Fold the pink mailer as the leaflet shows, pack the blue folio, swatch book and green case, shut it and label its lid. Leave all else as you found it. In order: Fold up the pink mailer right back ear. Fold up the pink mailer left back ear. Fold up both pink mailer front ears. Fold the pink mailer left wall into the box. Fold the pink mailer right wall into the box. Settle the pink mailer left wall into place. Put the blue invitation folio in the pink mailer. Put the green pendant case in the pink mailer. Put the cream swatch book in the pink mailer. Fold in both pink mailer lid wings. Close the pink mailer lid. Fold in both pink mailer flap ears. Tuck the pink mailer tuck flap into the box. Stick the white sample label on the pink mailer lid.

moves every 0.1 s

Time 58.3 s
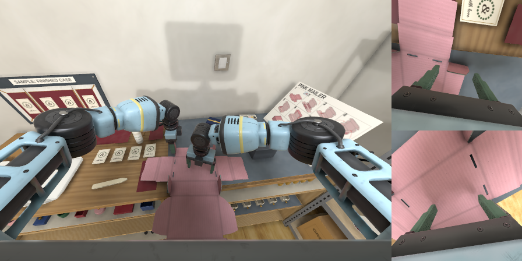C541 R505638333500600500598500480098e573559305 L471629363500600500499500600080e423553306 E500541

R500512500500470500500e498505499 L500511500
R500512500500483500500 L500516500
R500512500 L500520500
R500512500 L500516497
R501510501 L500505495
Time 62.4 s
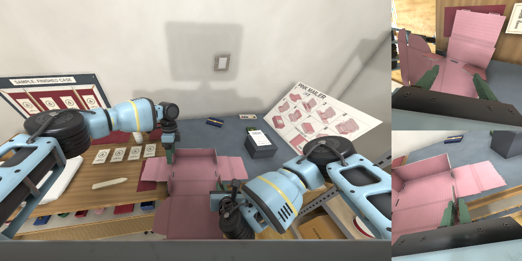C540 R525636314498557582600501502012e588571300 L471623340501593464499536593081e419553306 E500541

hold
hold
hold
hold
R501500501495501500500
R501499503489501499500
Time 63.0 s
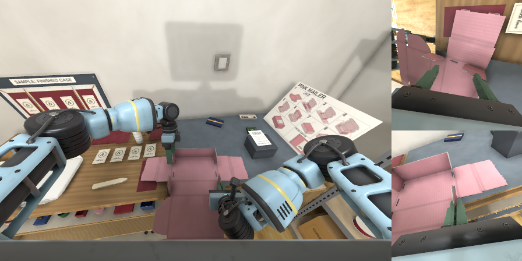C540 R525636314498561579600501502002e589570300 L471623340501593464499536593081e419554306 E500541

R502497506480500499500
R502496509472500499500
R501496511467501499500
R500497511466501500500e513475498
R500498512466502500500e507482499
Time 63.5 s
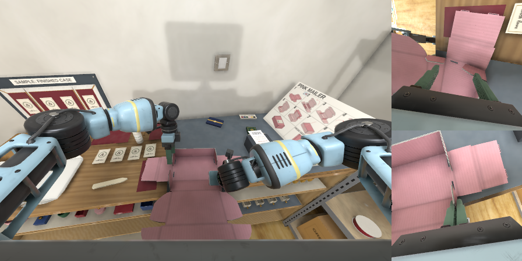C540 R525634319500593538600500502003e597556299 L471623340501593464499536593081e419554306 E500541

R500499514466502500500
R499501515465502500500
R499503515466502500500
R499506514467501500500
R498508513471501500500
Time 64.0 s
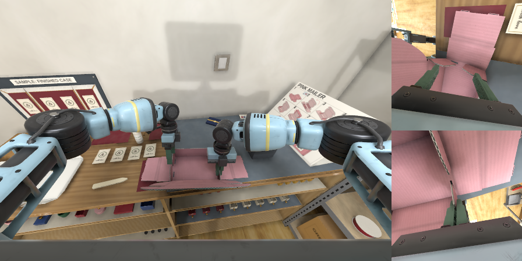C540 R525633325500598481600500502002e590556302 L471623340501593464499536593081e419554306 E500541

R498510511473501500500
R498511509476501500500
R498512508478501500500
R498511505484501500500
hold
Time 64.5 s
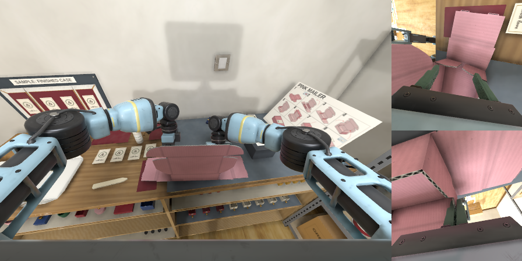C540 R525635329501579439600499501002e570566305 L471623340501593464499536593081e419554306 E500541

R498508499500500501500 L500505499
hold
hold
hold
L500509499506499500500
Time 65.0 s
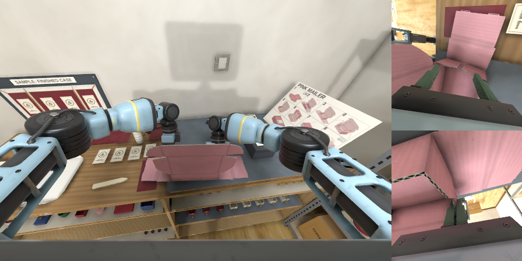C540 R525635329501580439600500501002e569567305 L471623340500594465499535594080e419554306 E500541

L500512499514498500500
L500514498518498500500e478492495
L499514498518499501500
L499513499516500501500
L499512499512500500500
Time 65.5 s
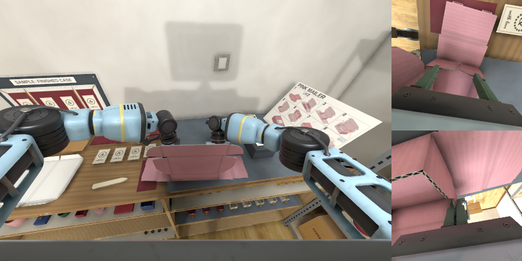C540 R525635329501580440600500501002e570567305 L471627339500600498496502600082e409549304 E500541

R499504499 L499509499506500500500
R500501499501501500528 L499509499501500500497
hold
R500500500
R499499502500500501500
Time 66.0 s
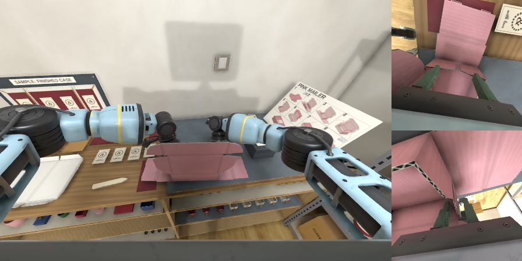C540 R525635329500580440600500500030e571566305 L471627339500600501497499600079e408549303 E500541

hold
hold
R500498501
R501481504501500500500e504485503
R504464509503499500500e511474504
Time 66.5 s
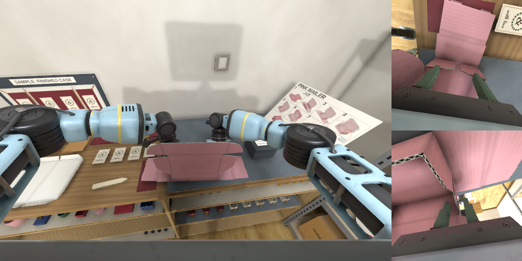C541 R525629330500581441600500501030e572564305 L471627339500600501497499600079e408549303 E500541

R518466513510498500500e528472500
R534481515516498501470e545476494
R545494516520497502500e553481488
R549505514520497501500e553488483
R549509514520497501500e551492479
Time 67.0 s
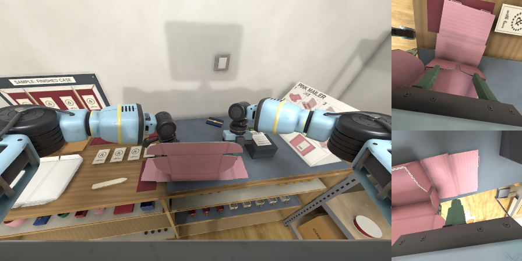C540 R543622336501594466600501506000e594552301 L471627339500600501496499600079e408548303 E500541

R550511514520497501500e548494476
R547516513520497501500
R540524513519497501500
R524537508513498501500
R510545504506499500500
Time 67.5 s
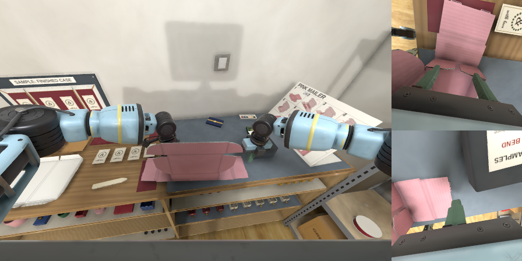C540 R565636342499600499599501511000e614554289 L471627339500600501496499600079e408549303 E500541

R502537502
R499523501e495508503
R500511500
hold
hold
R499502499 L499508499
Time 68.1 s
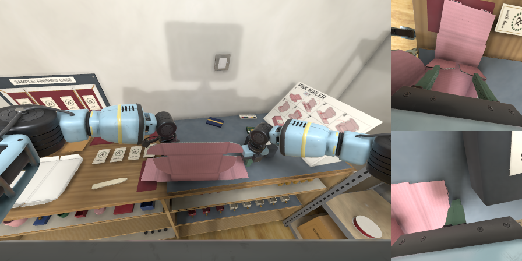C540 R565644343500600500599500512000e612558290 L471627339500600501496499600079e408549303 E500541

R497501499 L499507499
R494501499 L499506499
R491501499
R491501499 L500506499500500500497
R493500499501500501500
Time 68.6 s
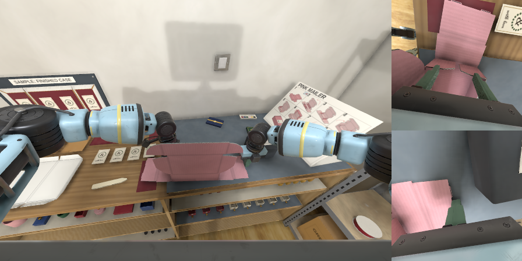C540 R563644342500600500599500512000e611558290 L471627339500600501496499600076e408548303 E500541

R495499500509500501500
R496496500517500502500
R496495500524500504500e522493482
R496494501527500504500 L499506500
R496493499525503504500
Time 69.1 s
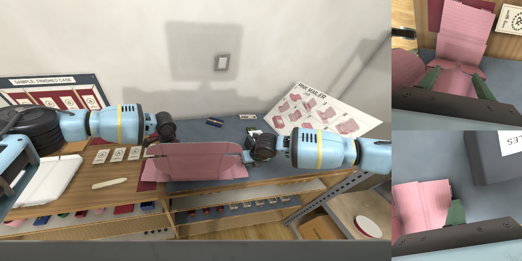C540 R562642343497595533599499511000e620557283 L471627339500600501497499600076e408548303 E500541

R496494497516512502500
R496494497503516501500
R496493500487509501500e493504507 L499507500500500500500
R495491501475501502500e489506509
R494489501470496502500e483506515
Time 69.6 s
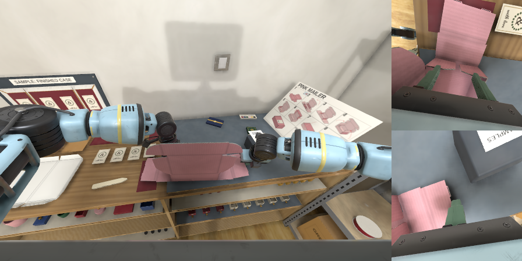C540 R562638342502596528600499495000e619560283 L471627339500600501497499600075e408548303 E500541

R491486500471492502500
R492490500480494502500
R494494501492497501500
hold
R498500500
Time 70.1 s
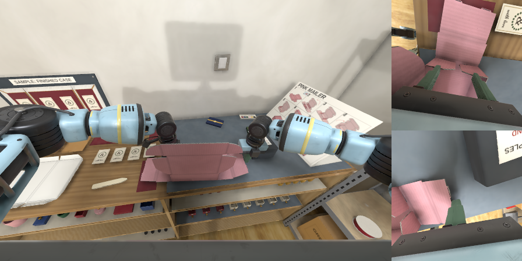C540 R560634342500600501600500503000e613560289 L471627339500600501497499600076e408548303 E500541

R497499500
R489489503
R479478505
R474477504
R475486502499500501500
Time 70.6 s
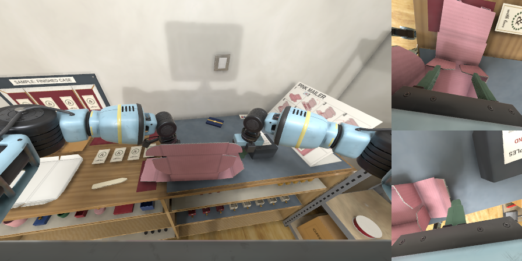C540 R554627343500600501600500503000e610557292 L472627339500600501497499600075e408548303 E500541

R479499501
R483509501
R486512501500500500500
R487509501500500500512
R487498500
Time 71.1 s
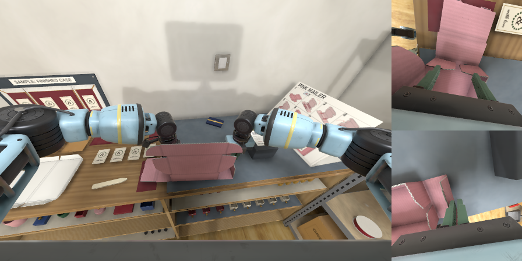C540 R545629343500600500600500503006e604559295 L472627339500600501497499600075e408548303 E500541

R486486500500500500524
R483482500
R479484500500500500522e488490507
R478490500
R478495500500500500521
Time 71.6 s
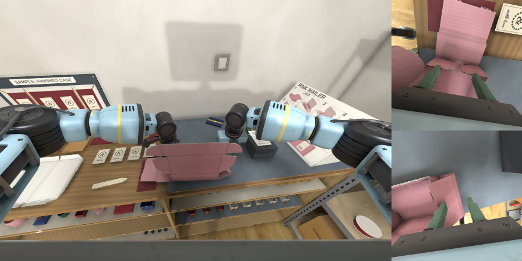C540 R535622343500600500600500503054e598556299 L472627339500600501497499600076e408548303 E500541

R478502500
R478506500500500501507
R479510500
R481514501499500500500
R486515501
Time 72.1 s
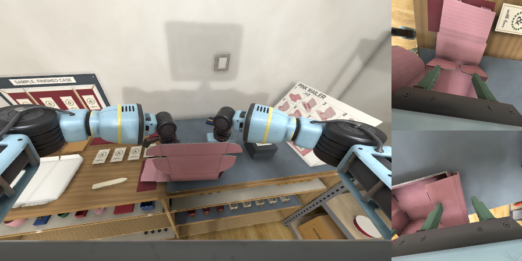C540 R524626342500600500600500503068e590558302 L472627339500600501497499600075e408548303 E500541

R491513501500500500480
R492509501
R492508501500500499486
R494512500
R498517501 L498507501500500500503
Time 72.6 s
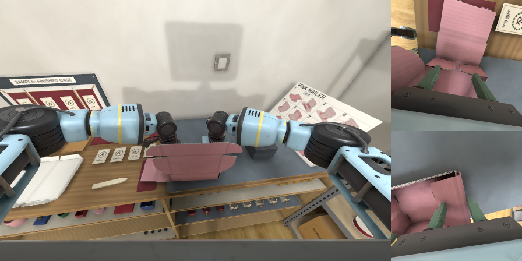C540 R520631342499600500600501503049e585561303 L472627339501600501497499600075e408549303 E500541

R501520501
R502520501500500500494
R502517500e499505499
R504515500500500499487
R504512500
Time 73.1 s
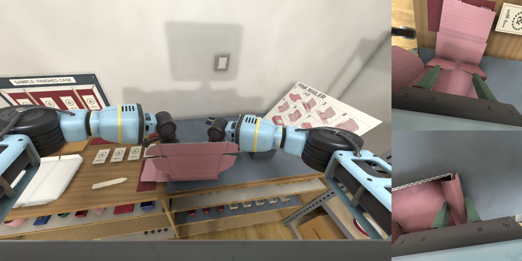C540 R521639343500600500600500503035e584565303 L471627339501600501497500600077e408549303 E500541

R503510500500500500490
R505506500500500501490
R504505500500500501490
R505504500499501500490
R506504500499501499490
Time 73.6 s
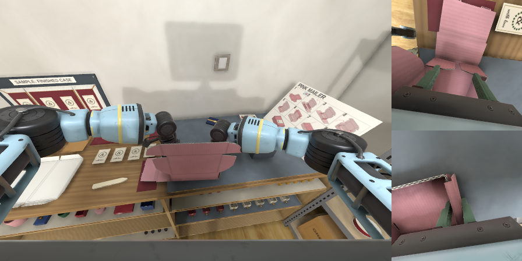C540 R523640343498600500600502503021e587566302 L472627339501600501496499600078e408549303 E500541

R505504500500500499490
R502505500500500499491
R501507500
R500510500
R500513500
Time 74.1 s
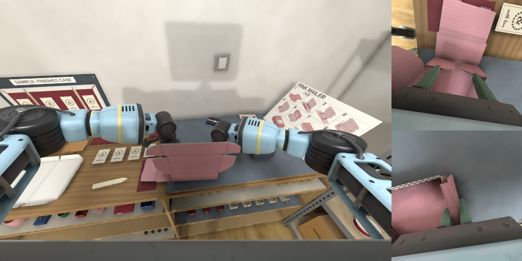C540 R524641343499600501600501504013e587566302 L472627339501600501496499600078e408549303 E500541

R500515500499501500496
R500512500
hold
hold
hold
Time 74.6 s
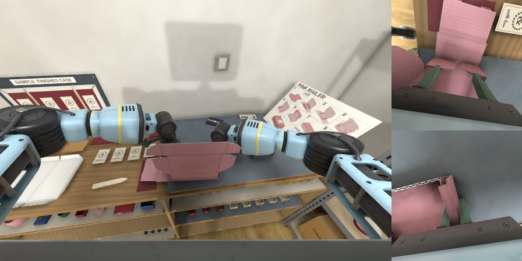C540 R524643343499600500600501503013e586567302 L471627340501600501496499600077e408549303 E500541

hold
R500503500500501499511
R500496500
R498479500
R499460501500500500500
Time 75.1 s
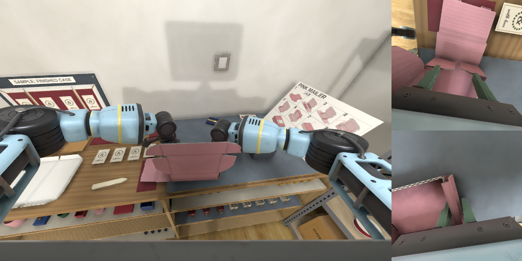C541 R524637342500600500600500503024e587566301 L472627339501600500497500600077e408549303 E500541

R500452500e507473502
R500455499
R499473500
R499493500499500500476
R499505500
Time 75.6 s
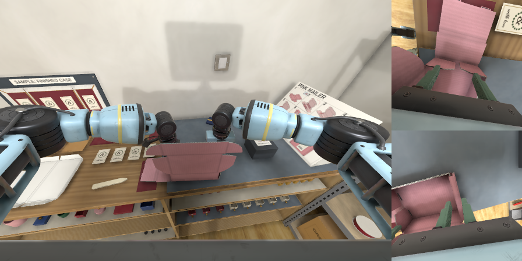C541 R524622342500600500600500503024e589556302 L472627339501600501496499600077e408549303 E500541

R500510500
R500513500
R500515500
R499515500
R500513500
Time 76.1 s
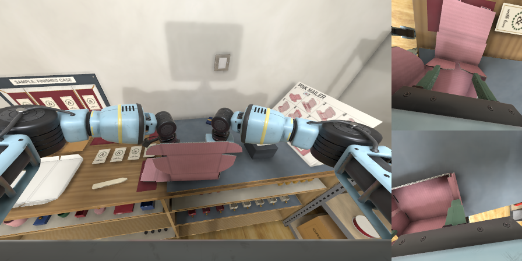C540 R523627343499600500600501503000e589559303 L472627340501600501496499600077e408549303 E500541

R501514501500500500500
hold
hold
hold
hold
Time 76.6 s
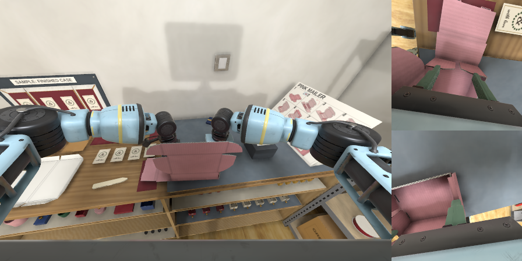C540 R523627343499600500600501503000e588560303 L472627340501600501496499600077e408549304 E500541

R502511500 L499503499
R501509500 L498499500
R500509500 L494487500
L488476501501501501500
L476482502501506501500e481486491
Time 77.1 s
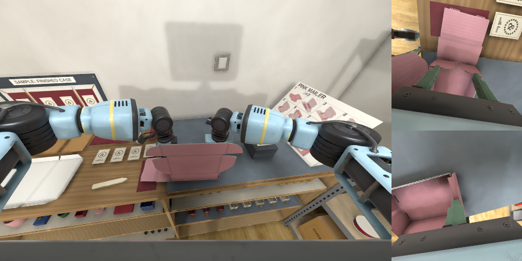C540 R523627342499600500600500503000e588559302 L469621339500600501497499600078e405546302 E500541

L466498502500513500460e475494488
L462506502499528500460e472500486
L461506502499542501460e473502486
L462505502499549501460e475503485
L462506502499551501460e476503484
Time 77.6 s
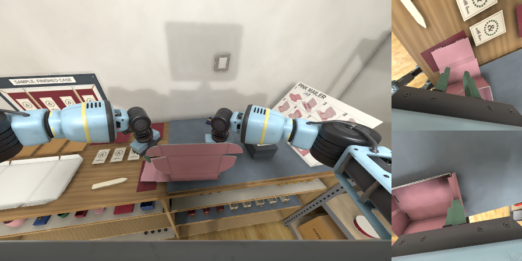C540 R523627342500600500600500503000e588559302 L447622339500600500560500580025e391545295 E500541

L463507501500550501468e478502484
L464509501500549501500e480503485
L469514501499549500500e484506488
L474524501499550501500e490511492
L483533501499538501500e497515497
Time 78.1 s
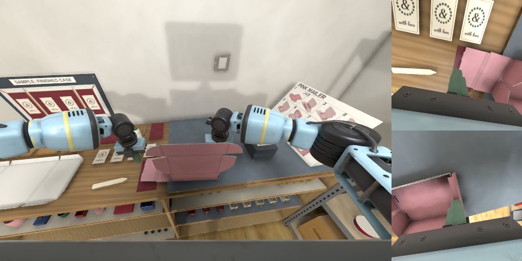C540 R523627342500600500600500503000e588559302 L432629339500600500600500510000e382548288 E500541

L493537502500518500500e503516502
L499534501
L501525500
L500513501
L500506501
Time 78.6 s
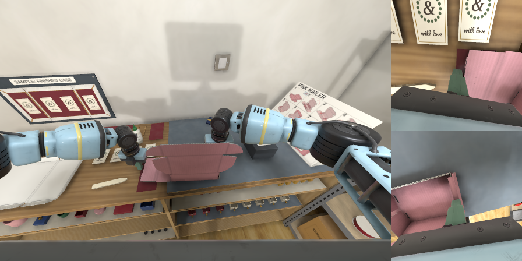C540 R523627342500600500600500503000e588559302 L430643339500600500600500494000e383555289 E500541

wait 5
L500501501
hold
hold
L502501501500499500500
L503501500
L505501500500499500500
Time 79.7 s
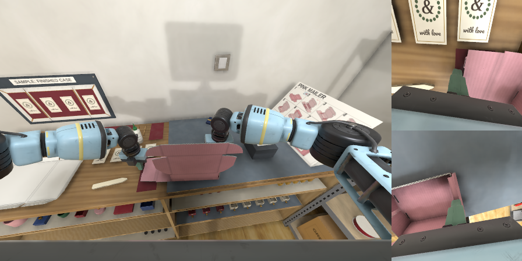C540 R523627342500600500600500503000e588559302 L431643339500600500600500495000e384555289 E500541

L506501501
L506501501
L505500501501500500500
L504497501508500499500
L504494501517500499500
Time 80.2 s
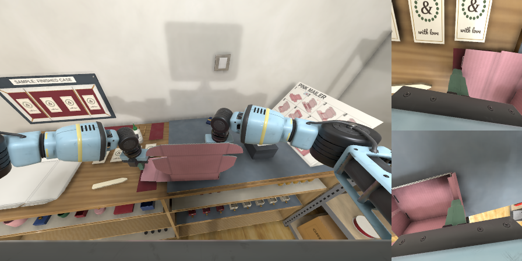C540 R523627342500600500600500503000e588559302 L432643339499600505600501496000e384555289 E500541

L504493501524501498500e481491484
L505494501527501498500
L506493500525498498500
L506494498517490498500
L505494498505485498500
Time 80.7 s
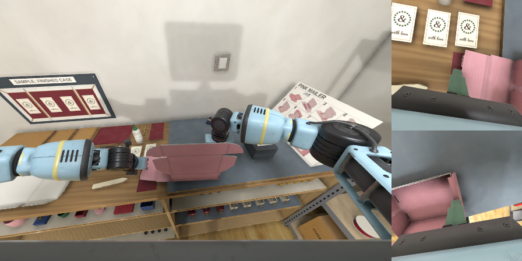C540 R523627342500600500600500503000e588559302 L433639339496589545600501507000e376555282 E500541

L504494499489490498500e506503505
L505492501477497497500e508504507
L506490502472503497500e512505511
L508488502470507497500e519501518
L508489502478507497500
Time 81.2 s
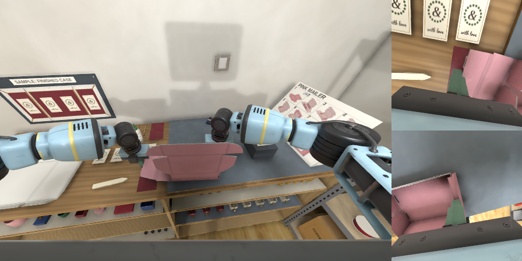C540 R523627342500600500600500502000e588559302 L435634339498600504600501506000e381557287 E500541

L506494502490504498500
hold
L502500501500500499500
hold
L507492503
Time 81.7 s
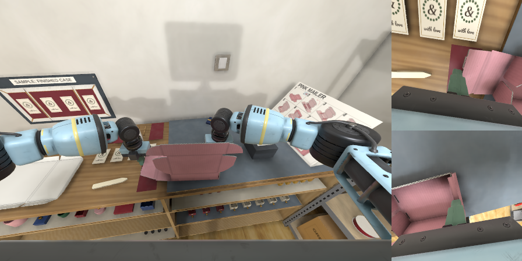C540 R523627342500600500600500502000e588559302 L435633339500600500600500504000e383556289 E500541

L516480506
L522477507
L524483505
L521496503
L518508503
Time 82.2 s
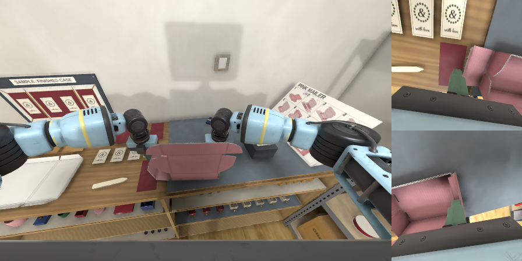C540 R523627343500600501600500502000e588559303 L445626341500600500600500504000e388554293 E500541

L514513503
L513511502500500500512
L512500501
L514488501500500500530
L517482502
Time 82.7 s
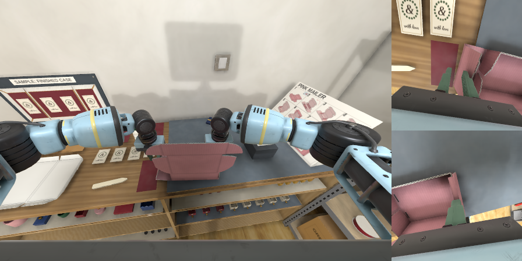C540 R523627342500600500600500502000e588559302 L452625341500600500600500504030e393555296 E500541

L520484502500500499522e512490508
L521489502
L522494502500500500520
L522500502
L522504502500500500507
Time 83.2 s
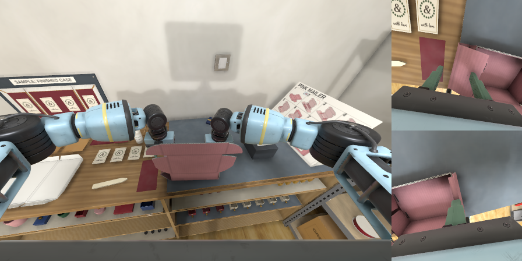C540 R523627342500600500600500503000e588559302 L464622342500600500600500504068e400552300 E500541

L521510502
L520514502
L515515502
L510513502500500500480
L507510501
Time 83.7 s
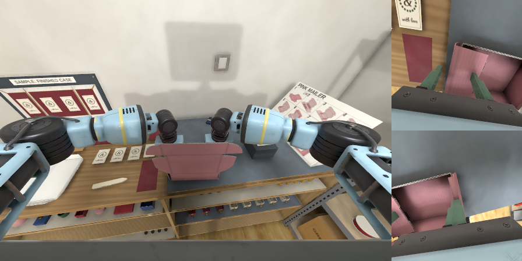C540 R523627342499600500600501503000e588559302 L472627342500600500600500504068e408556303 E500541

L508508501500500500481
L507510501
L504514501
L501517501
L499518501500500500484e503506500
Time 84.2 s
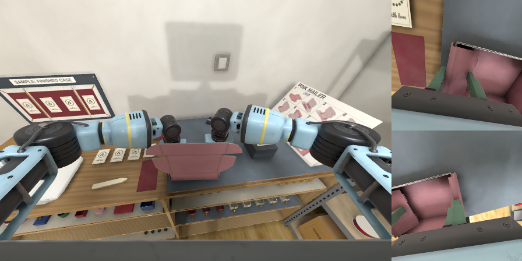C540 R523627342499600500600501503000e588559302 L474634342500600500600500504049e411560303 E500541

L497517501
L497516501499500500490
L497515500499500501491
L497511500500500500490
L496508500500500500487
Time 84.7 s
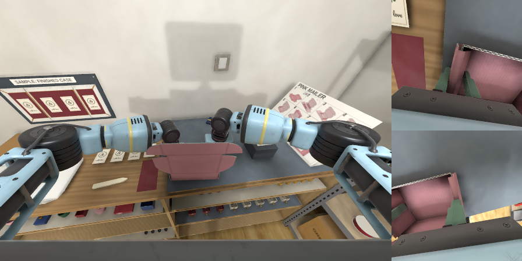C540 R523627343500600501600500503000e588559303 L472639343500600500600500504030e411562303 E500541

L495506500500499500490
L494506500500499500490
L493506500499499501490
L493506500499500502490
L494506500499500503490
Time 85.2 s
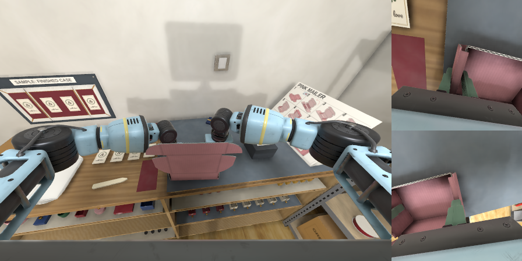C540 R523627343499600501600501503000e588559303 L471639343503600501600497504023e409562302 E500541

L495509500499499503490
L497512500499499502490
L499513500499499501495
L500514501
L500512501500500501500
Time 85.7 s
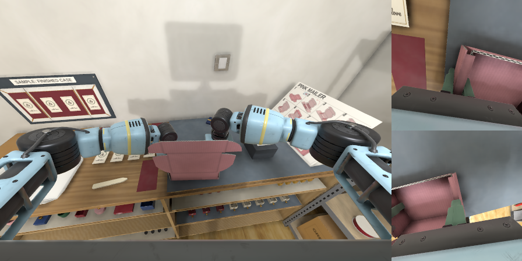C540 R523627343499600501600500503000e588559303 L470642343501600500600499504014e410564302 E500541

L500508501500500501496
hold
hold
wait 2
R502496501499499500500 L500503500500499500511
R503486503499498500536 L500497500
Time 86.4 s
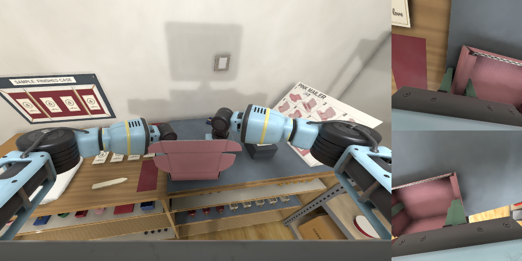C540 R523626342500600500600500503000e588559302 L470642342500600500600500505024e409564302 E500541

R502484504 L502479501500500500500
R502492501 L500460501e495476501
R501502499 L499453500e494472501
R500509499 L499457499
R500520500e498507500 L500475499
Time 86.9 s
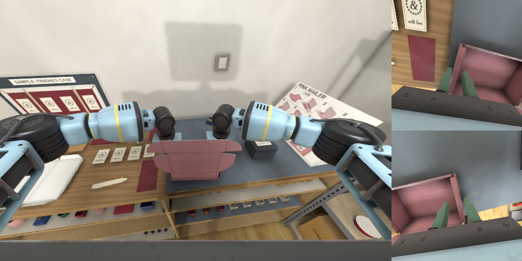C541 R524624343499600500600501504036e589558302 L470622342500600501600500504024e407553302 E500541

R500529500e496511499 L501492500499500500476
R500532500e496514499 L501506500
R500526500 L501510500
R500517499 L500515500
R500506500500500500464 L500515500
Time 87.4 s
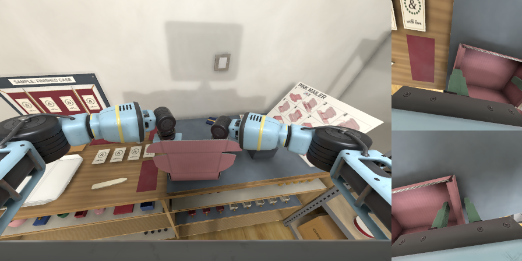C541 R524636343499600500600501504036e587563302 L470625342500600500600500504000e407554302 E500541

L500515499500500500500
L500514499
L499515499
hold
hold
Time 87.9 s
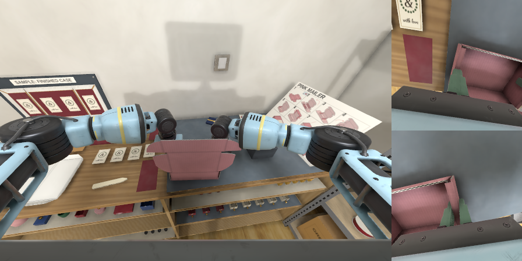C540 R524636344500600500600500504012e587563302 L471626343501600500600499504000e407556303 E500541

hold
hold
R499501499 L496500499
R500501499 L493486499
L480476499
